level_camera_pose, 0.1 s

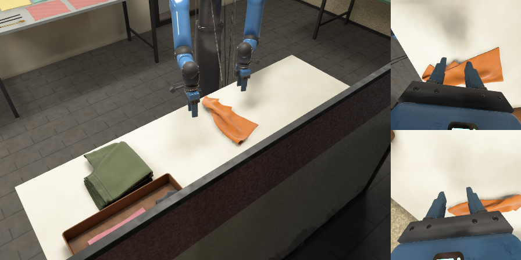R -15 1053 1230, 4 99 -13, -30 14 94, 50. L 252 1103 1502, 1 100 -7, 31 -7 -95, 45. Base. Camera 1246, 0 69 72, 100 0 0
R496763558504599487470514594050 L563776625501600493531493405045 B500500500

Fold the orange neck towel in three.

R496763557 B501497504
